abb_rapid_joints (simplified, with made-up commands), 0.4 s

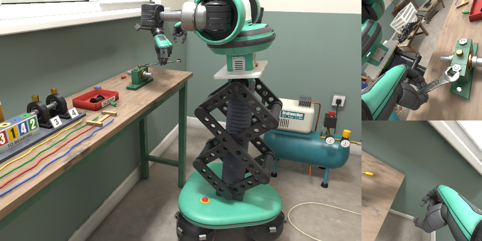R joints 129 104 -117 138 -122 70 -130, 418 -349 966, 6 -1 -100, 98 -17 6, 17, tips 15 24 125, 15 69 125, 6 44 75, -10 40 66, -21 39 60. L joints 97 -7 -98 64 -67 113 32, 404 -65 897, -1 -3 -100, 77 -64 1, 13, tips 15 -32 124, 23 -60 125, 7 -61 125, -10 -43 56, -22 -42 51. Torso joints 231. Base. Camera -233 1300 1227, 33 -85 -40, -93 -36 1
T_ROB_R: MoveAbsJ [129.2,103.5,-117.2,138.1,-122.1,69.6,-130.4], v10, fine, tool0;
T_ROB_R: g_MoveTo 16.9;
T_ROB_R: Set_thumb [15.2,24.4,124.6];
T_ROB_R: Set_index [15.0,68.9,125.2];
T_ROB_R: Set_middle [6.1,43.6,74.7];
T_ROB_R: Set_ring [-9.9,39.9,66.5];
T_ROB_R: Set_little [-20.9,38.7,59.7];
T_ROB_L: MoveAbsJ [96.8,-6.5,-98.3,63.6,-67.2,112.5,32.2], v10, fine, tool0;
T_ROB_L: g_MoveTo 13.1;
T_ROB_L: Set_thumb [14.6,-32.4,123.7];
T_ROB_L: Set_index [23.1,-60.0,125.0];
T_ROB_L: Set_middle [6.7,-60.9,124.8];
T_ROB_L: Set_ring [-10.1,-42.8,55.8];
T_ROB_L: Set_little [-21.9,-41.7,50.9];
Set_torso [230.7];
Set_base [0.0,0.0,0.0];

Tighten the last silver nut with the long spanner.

T_ROB_R: MoveAbsJ [129.2,103.4,-117.3,138.0,-122.2,69.6,-130.4], v10, fine, tool0;
T_ROB_R: g_MoveTo 16.6;
T_ROB_R: Set_thumb [15.3,24.5,123.8];
T_ROB_R: Set_index [14.7,69.1,125.2];
T_ROB_R: Set_middle [6.0,43.6,74.7];
T_ROB_R: Set_ring [-9.9,40.0,66.6];
T_ROB_R: Set_little [-21.4,38.7,59.5];
T_ROB_L: MoveAbsJ [97.7,-4.2,-99.0,70.2,-69.4,113.1,27.8], v80, fine, tool0;
T_ROB_L: g_MoveTo 0.0;
T_ROB_L: Set_thumb [17.1,-46.3,119.1];
T_ROB_L: Set_index [22.7,-53.3,123.1];
T_ROB_L: Set_middle [6.4,-54.9,122.3];
T_ROB_L: Set_ring [-10.5,-42.3,56.4];
T_ROB_L: Set_little [-21.5,-41.7,50.8];
